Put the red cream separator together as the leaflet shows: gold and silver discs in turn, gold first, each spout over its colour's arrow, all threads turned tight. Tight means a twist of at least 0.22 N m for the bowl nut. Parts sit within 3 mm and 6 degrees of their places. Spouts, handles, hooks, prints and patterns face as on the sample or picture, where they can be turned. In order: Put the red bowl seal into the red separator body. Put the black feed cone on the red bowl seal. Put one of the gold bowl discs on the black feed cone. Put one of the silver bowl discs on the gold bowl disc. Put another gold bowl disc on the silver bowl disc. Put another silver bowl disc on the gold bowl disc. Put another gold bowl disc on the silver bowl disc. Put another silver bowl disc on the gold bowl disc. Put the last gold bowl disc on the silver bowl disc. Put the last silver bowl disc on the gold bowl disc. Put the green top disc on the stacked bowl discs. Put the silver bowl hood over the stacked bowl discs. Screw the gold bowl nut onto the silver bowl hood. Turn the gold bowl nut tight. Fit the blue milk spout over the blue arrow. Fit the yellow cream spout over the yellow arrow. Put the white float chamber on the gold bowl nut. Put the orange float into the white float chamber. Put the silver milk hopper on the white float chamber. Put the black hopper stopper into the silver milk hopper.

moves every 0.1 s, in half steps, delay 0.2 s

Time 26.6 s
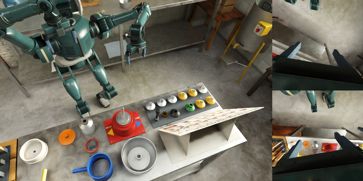C554 R411641421500600500580500560110e341611424 L499693457500600499580501560110e513651530

hold
R500496500 L500496500
R500486500e500486500 L500486500e500486500
R500472500e500470500 L500472500e500470500
R500460500e500460500 L500460500e500460500
R500452500e503458502 L500450500e498456499
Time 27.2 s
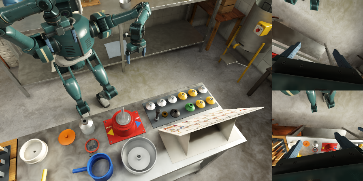C554 R411638421500600500580500560110e341610424 L499691457499600500580501560110e513650530

R500452500e503460502 L500452500e498458499
R500458500e500462500 L500458500e500462500
R500460500e500460500 L500462500e500462500
R500462500e498460499 L500462500e500462500
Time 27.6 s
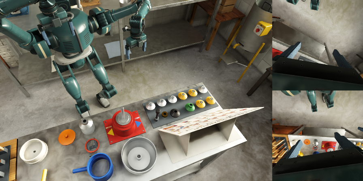C554 R411628421500600500580500560110e341601424 L499680457500600499580501560110e512641530

R500462500e498460499 L500462500e500460500
R500460500e500460500 L500460500e500458500
R500462500e500460500 L500462500e500460500
R500462500e500460500 L500460500e500462500
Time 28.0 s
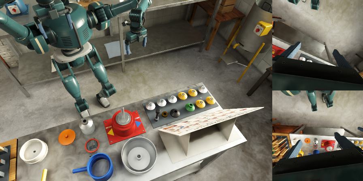C554 R411619421500600500580500560110e341592424 L499672457500600500580501560110e513632530

R500462500e498460499 L500462500e500462500
R500462500e498460499 L500464500e500460500
R500470500e497462498 L500472500e502462501
R500486500e497476498 L500484500e502476501
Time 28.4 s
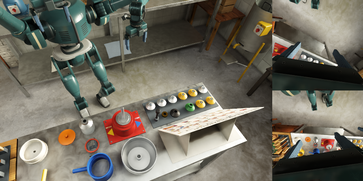C554 R411609421500600500580500560110e341581424 L499662457499600500580501560110e513621530

hold
hold
hold
hold
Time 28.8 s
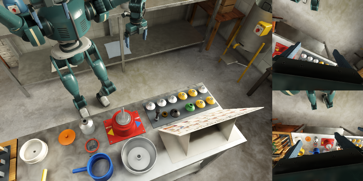C554 R411608421500600500580500560110e340578424 L499660457500600500580501560110e513618530

R500498500
B502501499
B510504495
B520507489
B531511483
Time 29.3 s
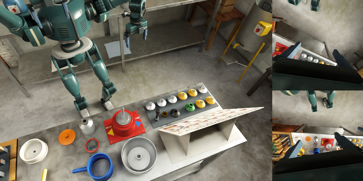C554 R411607421500600500580500560110e341578424 L499660456500600499580501559110e513618530

B540514478
B548517474
B554519471
B558520469
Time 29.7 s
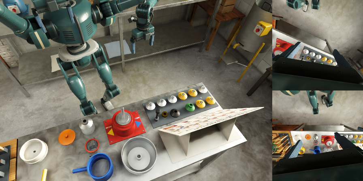C554 R419607410500600500583500555110e348578419 L509660441500600499584501555110e525618516

B560520467
B560520466
B559520467
B556519470
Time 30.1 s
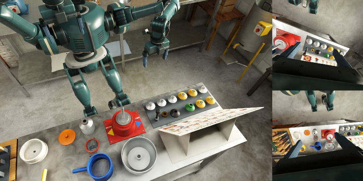C554 R434607389500600500589500545110e365578404 L527660409499600500589501545110e553618479

B552518472
B544515476
B536512480
B527509485
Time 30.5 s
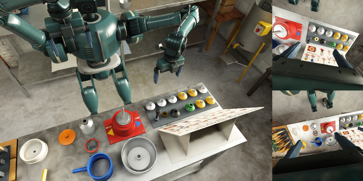C554 R444608370500600500593500537110e376578392 L538660383499600500593501537110e570618450

B516506491
hold
hold
hold
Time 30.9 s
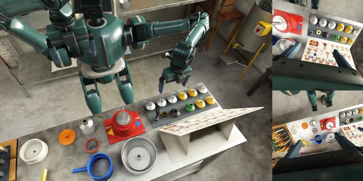C554 R447608364500600500594500534110e380578388 L541660373499600500594501534110e575618440

hold
hold
hold
hold
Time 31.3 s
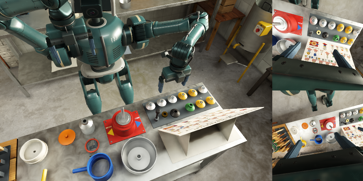C554 R446607365500600500594500535110e379578388 L540660374499600500594501534110e575618440

hold
L499502497498502499500
L500504490496504499500
L501506481490508500500
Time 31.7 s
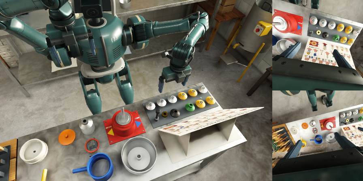C554 R446607365500600500594500535110e379578388 L541660374500600499594501534110e575618440

L500508471484514499500
L500510461479520495500
L498512453473526494500e504520493
L496510442467530492500e508528496
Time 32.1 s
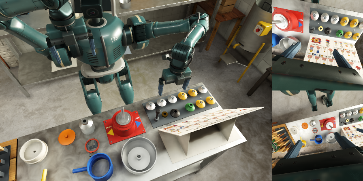C554 R446607365500600500594500535110e380578388 L541662367501599488597502524110e575619439

L496506435462534489500e508528498
L494498431457540485500e508528498
L489488427454546483500e511532502
L484478424450550478500e509534501
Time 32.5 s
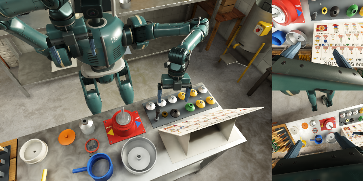C554 R446607364500600500594500535110e380578388 L540663355502593464600498501110e576624439

L480468426444552472500e508534503
L473454433439554466500e510540507
L464442442434554458500e510540510
L458432455430554453500e509544511
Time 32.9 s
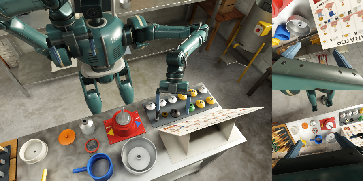C554 R446607364500600500594500535110e380578388 L536657339497571430591473468110e578631439

L463426470427552448500e511552519
L478428485427546448500e511554527
Re499498502 L494438501429536447500e510552536
L507448519432528444500e507550543
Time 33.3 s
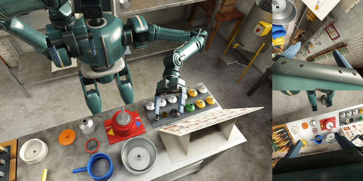C554 R446607364500600500594500535110e380578388 L528642330482529406556425466110e580641441

L523456537434520441500e507546558
L543464554439512440500e506534574
L549476570446508434500
L539492577451506426500
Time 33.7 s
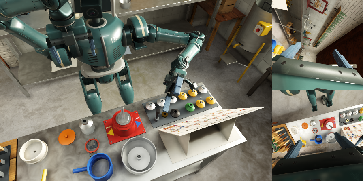C554 R446607364500600500594500535110e380578388 L533630337467488406507401511110e583653456

L521510579458510419500
L505528578470514417500
L495544579478518415500
L488562579485524412500
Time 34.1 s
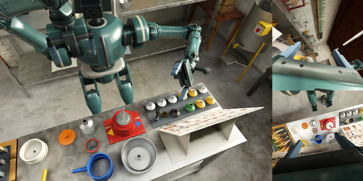C554 R446607365500600500594500535110e380578388 L539631353453482414459418539110e582652471

L486576578491530414500e484464549
Re498498499 L490584575500534418500e486448539
L496586574507536422500e485442529
L498598585513544417500e484434520
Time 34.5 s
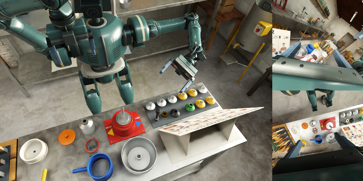C554 R446607365500600500594500535110e380578388 L536645370435510425427462558110e579644485

L507588582516544426500e484434516
L516572573518540442500e487446505
L523562569520536449500e488452499
L525550563519532455500e488458499
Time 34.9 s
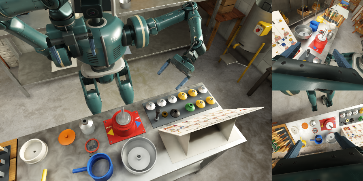C554 R446607365500600500594500535110e380578388 L538665388434558451439498579110e575628490

L525540556519530462500e490462493
L522530546517526471500e492470490
L521522536514520476500e494476491
L515514527511514483500e496482495
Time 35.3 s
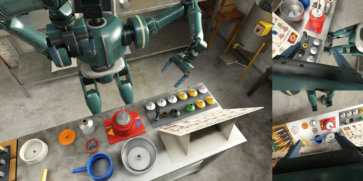C554 R446607365500600500594500535110e380578388 L542674400446579472456502590110e573621490

L509508518507510490500
L504504508503504495500
hold
hold
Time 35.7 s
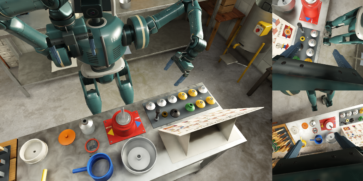C554 R446607365500600500594500535110e380578388 L545677405453586483466500594110e572617488

R499500494502508501500 L507498493500500500497
R496502488506516502497 L514502483500500500487
R496516478508522503500 L519520465
R495530472509528501497 L520538449499500502488e524518446
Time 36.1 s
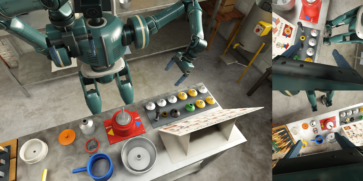C554 R446607364500600501595500530110e380578388 L546677404453587483466500594103e573617488

R493536471509530501500 L520550441e515494431
R492540473509530501500 L519558440500500500500e509484422
R493542471512530501500e491522470 L516568441500500500492e508492416
R495546468512532501500e486530457 L516580444
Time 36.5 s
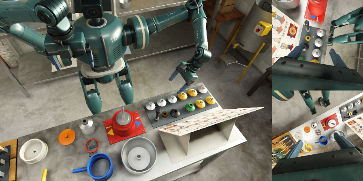C554 R444615357499600509600500507105e379580384 L551687391453586483466499594086e577618472

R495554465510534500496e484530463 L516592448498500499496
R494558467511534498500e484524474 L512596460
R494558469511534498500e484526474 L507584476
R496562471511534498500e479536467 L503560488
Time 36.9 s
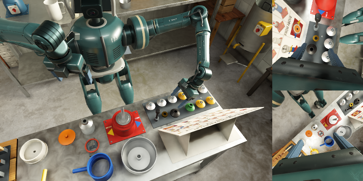C554 R443625351503599517599500484101e377585377 L554704381453586483466499594074e579620457

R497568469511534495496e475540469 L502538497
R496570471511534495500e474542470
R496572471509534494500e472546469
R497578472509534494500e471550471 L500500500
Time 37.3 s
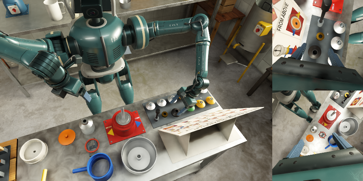C554 R442640344511597524591500459097e373593371 L555716378453586483466500594074e579625449

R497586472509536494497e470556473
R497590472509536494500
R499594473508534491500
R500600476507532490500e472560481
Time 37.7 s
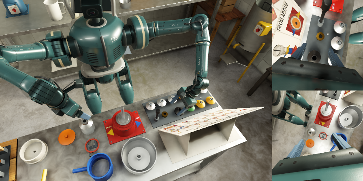C554 R441661337523594527574501433094e365607363 L555716378453587483466500594074e579625449

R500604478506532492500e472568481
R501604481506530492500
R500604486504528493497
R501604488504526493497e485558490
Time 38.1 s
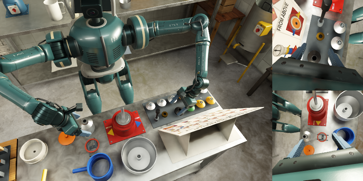C554 R441681333534591525558500419094e361617360 L555716378453587483466500594074e579625449

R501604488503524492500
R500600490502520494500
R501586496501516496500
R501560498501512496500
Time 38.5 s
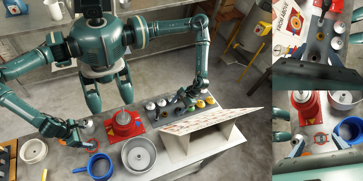C554 R441704331543588520542500409091e358630357 L555716378453587483466500594074e579625449

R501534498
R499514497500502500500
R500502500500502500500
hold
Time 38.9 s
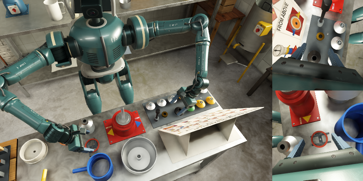C554 R442716330547587518535500406091e358636356 L555716378453587483466500594074e579625449

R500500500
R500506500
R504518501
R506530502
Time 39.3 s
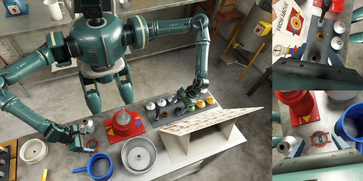C554 R442716330547587517534500406091e358636356 L555716378453587483466500594074e579625449

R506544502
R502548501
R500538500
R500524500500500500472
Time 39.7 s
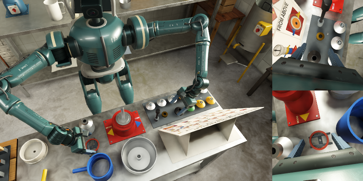C554 R443724331547587518534500406091e360639355 L555716378453587483466500594074e579625449

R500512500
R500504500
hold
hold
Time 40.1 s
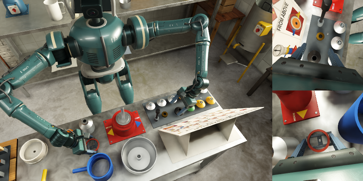C554 R443728331547586518534500406075e361642354 L555716378453587483466500594074e579625449

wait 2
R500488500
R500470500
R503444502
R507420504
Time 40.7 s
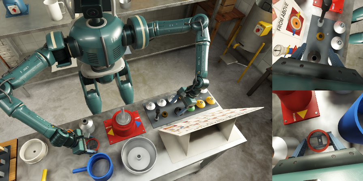C554 R443727331547587518534500406075e361642354 L555716378453587483466500594074e579625449

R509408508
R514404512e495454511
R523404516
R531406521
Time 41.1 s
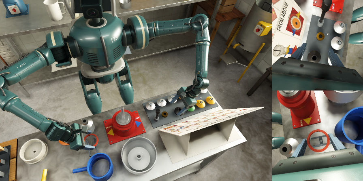C554 R444708332547587517534500406075e357632357 L555716378453587483466500594074e579625449

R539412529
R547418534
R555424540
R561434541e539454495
